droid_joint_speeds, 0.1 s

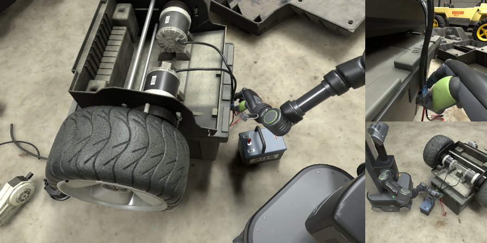R joints 104 49 43 121 12 67 -13, 530 -118 236, 55 35 -76, 65 -75 13, 8, tips 16 33 113, 19 64 112, 7 51 61, -12 48 55, -26 45 51. Torso joints 136. Camera 172 295 1119, 42 -23 -88, -63 -77 -10

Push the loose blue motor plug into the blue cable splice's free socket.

[0.00, 0.00, 0.00, 0.00, 0.00, 0.00, 0.00, 1.00, 0.000, 0.000, 0.000, 0.000, 0.000, 0.000, 0.000, 0.000, 0.000, 0.000, 0.000, 0.000, 0.000, 0.000, 0.000, 0.000]
